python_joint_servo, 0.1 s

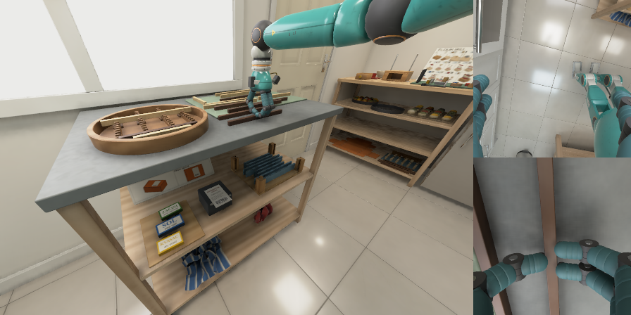R joints 57 67 -41 57 -102 88 10, 515 -531 12, 0 0 -100, -98 20 0, 6, tips 0 -13 129, 12 10 131, -12 11 130. L joints 61 101 -18 110 -64 114 -52, 321 403 312, 0 -1 -100, 0 -100 1, 126, tips 0 75 145, 12 -74 147, -12 -74 147. Torso joints 480. Base. Head -46 33. Camera 170 -64 195, 59 -61 -54, -72 -70 0
right.servo_j([0.989, 1.169, -0.707, 0.999, -1.787, 1.541, 0.175])
right.gripper.move(0.006)
right.move_thumb(0.000, -0.013, 0.129)
right.move_index(0.012, 0.010, 0.131)
right.move_middle(-0.012, 0.011, 0.130)
left.servo_j([1.065, 1.762, -0.309, 1.921, -1.117, 1.998, -0.914])
left.gripper.move(0.126)
left.move_thumb(0.000, 0.075, 0.145)
left.move_index(0.012, -0.074, 0.147)
left.move_middle(-0.012, -0.074, 0.147)
torso.move(0.480)
base.move(0.000, 0.000, 0.000)
head.move(-0.800, 0.567)

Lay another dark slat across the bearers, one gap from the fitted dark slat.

right.servo_j([0.993, 1.167, -0.708, 0.996, -1.788, 1.543, 0.175])
right.gripper.move(0.000)
right.move_thumb(0.000, -0.009, 0.126)
right.move_index(0.012, 0.007, 0.129)
right.move_middle(-0.012, 0.007, 0.128)
head.move(-0.799, 0.567)
